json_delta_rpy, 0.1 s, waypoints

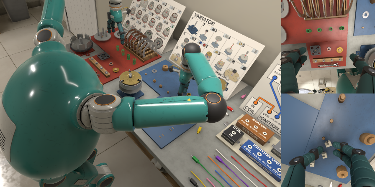R 512 -178 903, 0 0 -100, 87 50 0, 23, tips 0 -21 146, 12 19 147, -12 20 146. L 419 243 1030, 0 0 -100, -10 -100 0, 110, tips 0 64 145, 12 -63 147, -12 -63 147. Base. Camera -118 -645 1644, 44 55 -71, 80 -60 4

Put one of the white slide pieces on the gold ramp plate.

{"right": {"position": {"x": -1.0, "y": 0.7, "z": -18.0}, "grip": 0.17, "thumb": {"thumb_x": 0.0, "thumb_y": -0.1, "thumb_z": 0.0}, "index": {"index_x": 0.0, "index_y": -0.9, "index_z": -0.5}, "middle": {"middle_x": 0.0, "middle_y": 0.1, "middle_z": 0.0}}, "left": {"position": {"x": -0.2, "y": -0.2, "z": 0.1}, "rotation": {"roll": -0.2, "pitch": 0.2, "yaw": 0.9}, "grip": 0.89, "thumb": {"thumb_x": 0.0, "thumb_y": 0.3, "thumb_z": 0.8}, "index": {"index_x": 0.0, "index_y": -0.3, "index_z": -0.1}, "middle": {"middle_x": 0.0, "middle_y": -0.3, "middle_z": -0.1}}, "base": {"forward": 0.3, "left": -0.2, "turn_left": 0.0}}
